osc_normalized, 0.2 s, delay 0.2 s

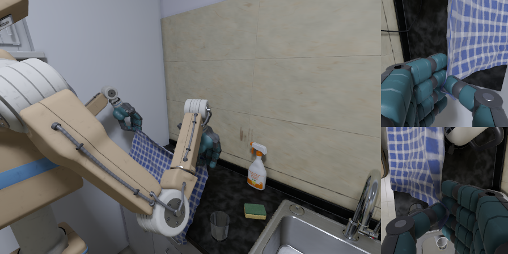R 534 -285 1112, 34 12 -93, 93 -13 33, 0, tips 0 -11 179, 43 6 183, 14 6 183, -14 6 183, -43 6 183. L 625 290 1127, 44 -7 -90, -89 13 -44, 0, tips 0 11 180, 43 -6 184, 14 -6 184, -14 -6 184, -43 -6 184. Camera -59 -652 1515, 76 55 -34, 58 -81 -3

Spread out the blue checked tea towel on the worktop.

[0.059, -0.008, -0.094, -0.023, 0.009, -0.009, 1.00, 0.000, 0.000, 0.000, 0.000, 0.000, 0.000, 0.000, 0.000, 0.000, 0.000, 0.000, 0.000, 0.000, 0.000, 0.000, 0.067, -0.011, -0.101, 0.005, 0.019, 0.001, 1.00, 0.000, 0.000, 0.000, 0.000, 0.000, 0.000, 0.000, 0.000, 0.000, 0.000, 0.000, 0.000, 0.000, 0.000, 0.000]
